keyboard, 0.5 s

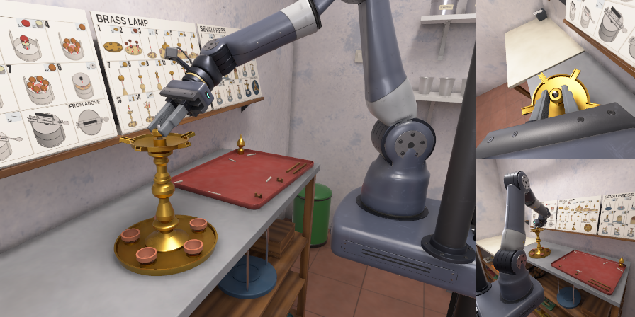R -161 151 660, -52 61 -59, -75 -1 66, 26. Base. Camera 427, 0 31 95, 100 0 0

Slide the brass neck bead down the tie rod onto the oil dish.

> f3 z16
